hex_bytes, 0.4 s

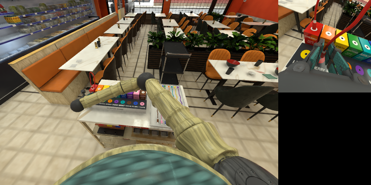R -397 642 591, 5 49 87, 100 0 -5, 14. Base. Head -11 46. Camera 1688, 0 72 70, 100 0 0

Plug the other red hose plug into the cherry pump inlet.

7C07E18637B686D845FFD800800800800800
